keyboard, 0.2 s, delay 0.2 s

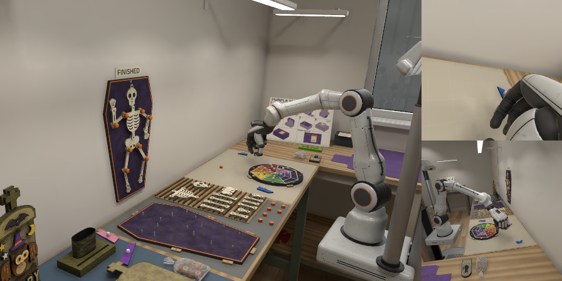R 259 588 1783, 0 100 -1, -37 1 93, 8, tips 24 46 154, 25 87 156, 9 61 104, -14 57 92, -31 56 84. Base. Camera 641, 1 28 96, 100 -5 0

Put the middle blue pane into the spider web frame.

> a7 f2 w47 q8
